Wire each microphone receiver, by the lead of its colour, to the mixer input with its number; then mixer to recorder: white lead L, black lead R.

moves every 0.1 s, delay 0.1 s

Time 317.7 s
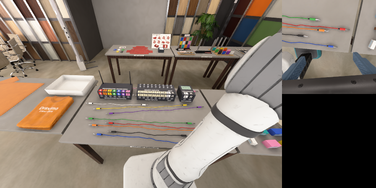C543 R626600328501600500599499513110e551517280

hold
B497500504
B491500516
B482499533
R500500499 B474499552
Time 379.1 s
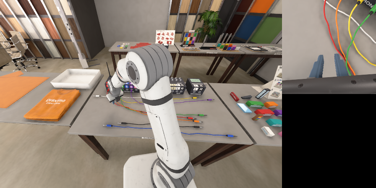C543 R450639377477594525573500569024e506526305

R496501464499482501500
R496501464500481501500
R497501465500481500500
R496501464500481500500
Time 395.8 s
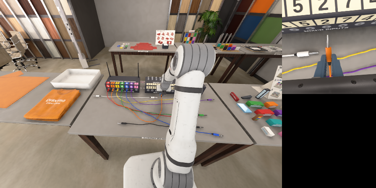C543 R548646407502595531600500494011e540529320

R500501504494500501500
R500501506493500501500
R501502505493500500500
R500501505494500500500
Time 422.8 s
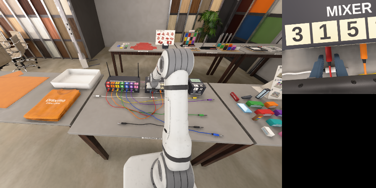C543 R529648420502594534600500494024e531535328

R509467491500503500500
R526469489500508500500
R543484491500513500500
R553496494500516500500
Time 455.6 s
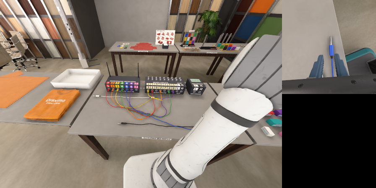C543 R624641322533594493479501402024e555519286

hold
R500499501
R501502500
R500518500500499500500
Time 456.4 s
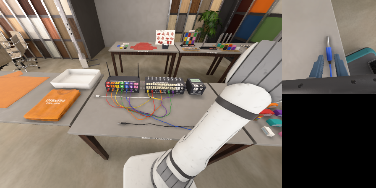C543 R624653322533594492478500402024e562522292

R500511500
R500505500
hold
R500501499500500500476
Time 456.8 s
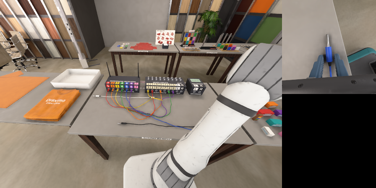C543 R624657322534594493478500402025e566524295

hold
hold
hold
hold
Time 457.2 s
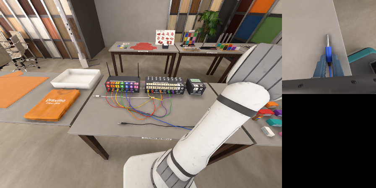C543 R624657322534594493478500402013e566524295

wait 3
R498483502500499500500
R495467505500496500500
R485467515500490500500
R475481524500485500500
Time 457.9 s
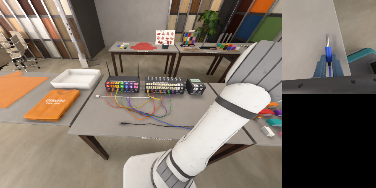C543 R623650323534594494480500402013e561521291

R470491530500483501500
R468495531500482501500
R468497530500481501500
R469498531500481500500
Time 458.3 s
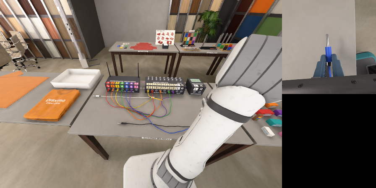C543 R612645334534594501504500400013e552519289

R469498531501481500500
R468498530501481501500
R468498530500481501500
R468497531500482501500
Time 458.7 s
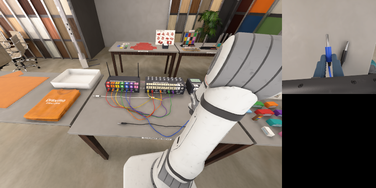C543 R598644347533594511532500405013e547518290

R468497531500482501500
R468498530500481500500
R468498529500481500500
R467498530501482501500
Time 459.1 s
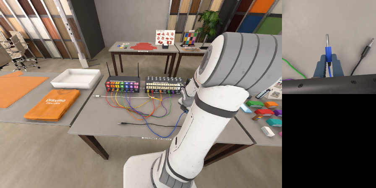C543 R585643360529594519556499417013e544518292

R468497530501481501500
R468498530500481501500
R468497530500481500500
R467498529500482500500
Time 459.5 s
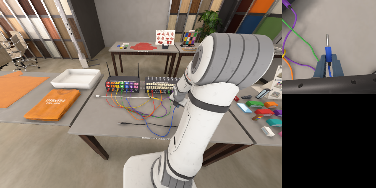C543 R571641373522594526576500436013e542519296

R467497529500482501500
R467497530500481501500
R467498529500481501500
R467498529500481500500
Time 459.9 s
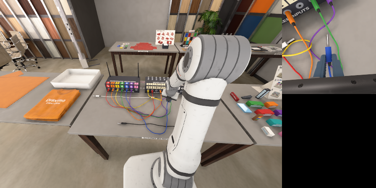C543 R557640385514594530591500459013e539521302

R467498529501482500500
R469499529501482501500
R475506528500486501500
R483514527500490500500
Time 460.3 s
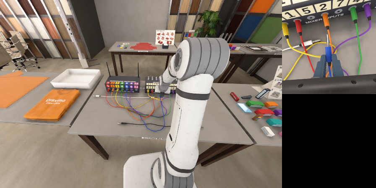C543 R543640398505594533599500484013e536523309

R492520524500494500500
R498520519
R501512510
R500504503
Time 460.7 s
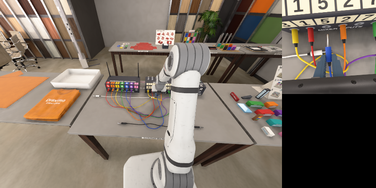C543 R539647408502594533600500494013e535529320

hold
hold
hold
R501500503499500500500
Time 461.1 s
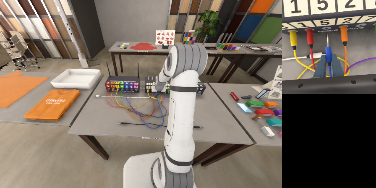C543 R539648409502594533600500494013e536530321

R501500506
R500501508499500500500
R500500509
R501499511
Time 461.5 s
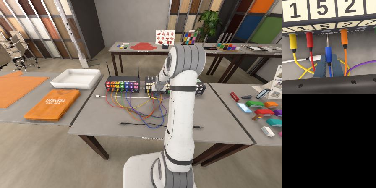C543 R539648411502595532600500494013e536531323

R501500513
R501500515
R501500515
R501500516
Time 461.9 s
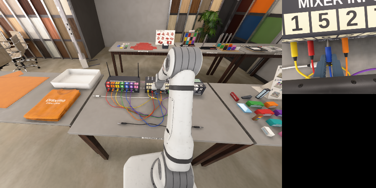C543 R539648416502595532600500494013e536533327

R502499517
R501499515
R501499513
hold
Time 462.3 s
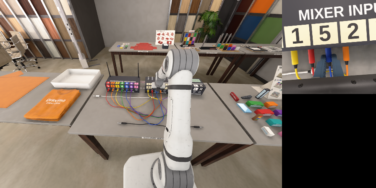C543 R539648420502595530600500494013e536536330

R501499511
hold
hold
R501499505
R501499500
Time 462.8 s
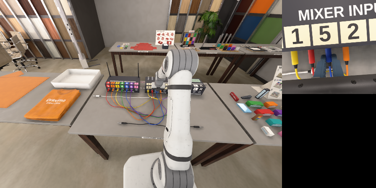C543 R539648420502595530600500494013e536536331

R501499499
R500498499501500500511
hold
hold
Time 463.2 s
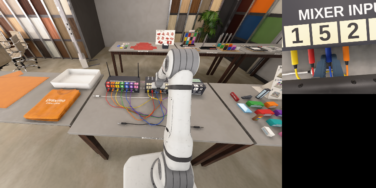C543 R539648419502595531600500494014e536535329

hold
hold
hold
hold
R501483495500501500500
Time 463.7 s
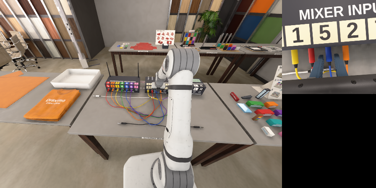C543 R539648419502595532600500494024e536535328

R503466491500503500516
R508464490500509500500
R513475493498515500500
R515484497497518500500
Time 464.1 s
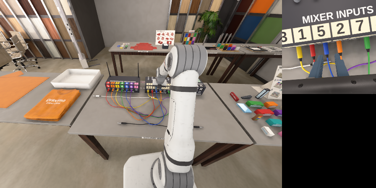C543 R542636416504595531599500485031e536530322

R516488497498519501500
R516490497498519501500
R517490499498518501500
R516491500498518500500
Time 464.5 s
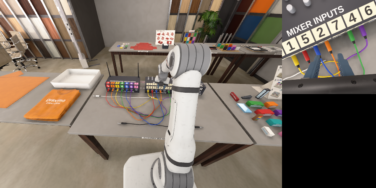C543 R548631415511596526591501459040e537529320

R516490502498518500500
R516491504498518501500
R516491506499519501500
R516491507499519501500
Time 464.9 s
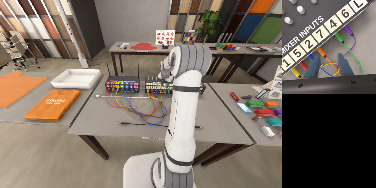C543 R555627416516597520577500436040e538530321

R516490508499518501500
R516490510498518502500
R516490511499518502500
R516491512499518501500
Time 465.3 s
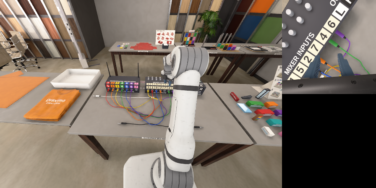C543 R562623420518598513557500418040e541533326

R516491512499519501500
R516491514499519502500
R516490514499518502500
R516490514500518502500
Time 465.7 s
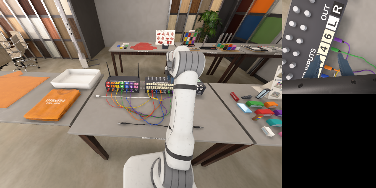C543 R569619425518598506532500405040e544538332

R514491514500517501500
R509495509500511501500
hold
hold
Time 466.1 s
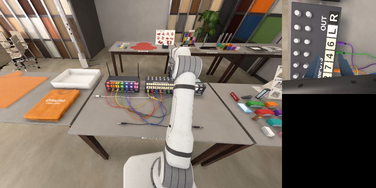C543 R573617430517599502513500401040e547544338

hold
hold
R500496500
R500490500e500492500
R500484500e500484500
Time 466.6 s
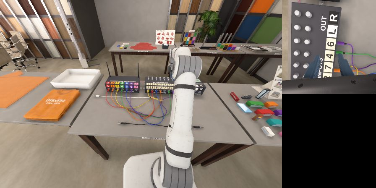C543 R573616430517599503513500401040e547544338

R500478500e500479500
R500474499e500478500
R500474500e500478500
R500477500e500479500
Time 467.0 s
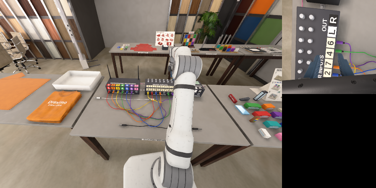C543 R573614430517599503513500401040e547543338

R500479500e500480500
R500480500e500480500
R500480499e500479500
R500480499e500479500
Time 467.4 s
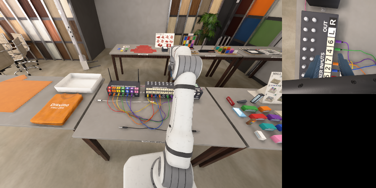C543 R573614430517599503513500401040e547544338

R500479500e500480500
R500481500e500480501
R500481500e500479501
R500479500e500478500
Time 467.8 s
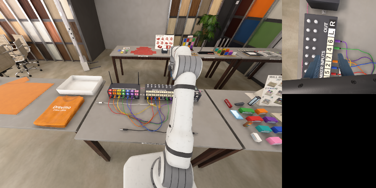C543 R573614430517599503513500401040e547544338

R500477500e500478500
R500479500e500479500
R500483500e500480501
R500490499e500485501
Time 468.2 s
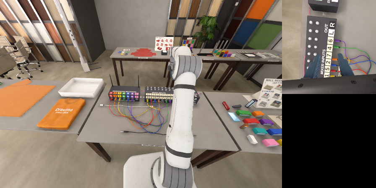C543 R573615430517599503513500401040e547544338

hold
hold
hold
hold
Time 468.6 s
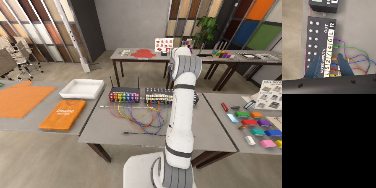C543 R573616430517599502513500401040e547544338

hold
B501500500
B505500497
B512500493
B520500487
